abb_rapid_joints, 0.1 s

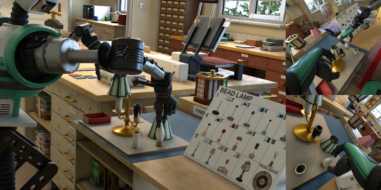R joints 113 58 -121 103 96 -34 -3, 540 -189 111, 1 0 -100, 73 69 1, 39, tips 15 20 124, 24 74 125, 6 75 126, -10 42 57, -22 41 52. L joints 52 37 -31 128 63 -91 42, 422 45 249, -15 -29 -95, -89 45 0, 45, tips 15 -17 124, 24 -77 125, 6 -77 125, -10 -40 66, -22 -39 60. Torso joints 241. Base. Camera -374 -1483 572, 52 82 -22, 85 -53 6
T_ROB_R: MoveAbsJ [112.5,58.3,-120.8,102.5,96.0,-33.6,-3.1], vmax, fine, tool0;
T_ROB_R: g_MoveTo 39.3;
T_ROB_R: Set_thumb [14.9,20.0,124.4];
T_ROB_R: Set_index [23.5,73.8,125.2];
T_ROB_R: Set_middle [6.5,74.7,125.5];
T_ROB_R: Set_ring [-10.1,42.3,57.5];
T_ROB_R: Set_little [-21.9,41.4,52.2];
T_ROB_L: MoveAbsJ [51.9,36.8,-31.4,128.0,62.9,-90.6,42.0], vmax, fine, tool0;
T_ROB_L: g_MoveTo 45.5;
T_ROB_L: Set_thumb [15.1,-16.8,124.4];
T_ROB_L: Set_index [23.6,-77.1,125.2];
T_ROB_L: Set_middle [6.0,-77.5,125.0];
T_ROB_L: Set_ring [-9.9,-39.9,66.3];
T_ROB_L: Set_little [-21.5,-39.2,59.7];
Set_torso [240.7];
Set_base [0.0,0.0,0.0];

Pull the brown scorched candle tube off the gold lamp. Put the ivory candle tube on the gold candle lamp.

T_ROB_R: MoveAbsJ [116.1,65.7,-121.7,109.6,93.1,-33.3,11.3], vmax, fine, tool0;
T_ROB_R: g_MoveTo 47.6;
T_ROB_R: Set_thumb [15.0,15.9,124.3];
T_ROB_R: Set_index [23.5,77.6,125.2];
T_ROB_R: Set_middle [6.4,78.1,125.5];
T_ROB_R: Set_ring [-10.2,40.5,63.5];
T_ROB_R: Set_little [-20.8,39.5,57.5];
T_ROB_L: MoveAbsJ [61.7,25.7,-44.8,118.5,52.2,-92.5,40.8], vmax, fine, tool0;
T_ROB_L: g_MoveTo 45.8;
T_ROB_L: Set_thumb [15.2,-16.6,124.4];
T_ROB_L: Set_index [23.8,-76.4,125.3];
T_ROB_L: Set_middle [6.8,-77.4,124.9];
T_ROB_L: Set_ring [-9.8,-40.0,66.7];
T_ROB_L: Set_little [-20.4,-39.2,59.7];
Set_base [0.1,-0.1,0.0];
